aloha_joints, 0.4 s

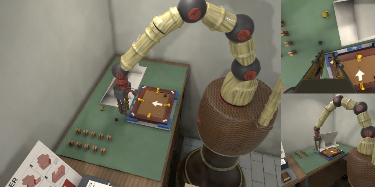R joints 2 22 33 84 -1 41 30, 626 -25 86, -1 -1 -100, -53 -85 1, 26. Torso joints 297. Base. Camera 576 845 1035, -3 -72 -69, -100 7 -3
[0.040, 0.387, 0.569, 1.470, -0.012, 0.721, 0.524, 0.20, 0.297, 0.000, 0.000, 0.000]

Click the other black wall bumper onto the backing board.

[0.028, 0.540, 0.529, 1.315, -0.003, 0.752, 0.603, 0.20, 0.297, 0.000, 0.000, 0.000]
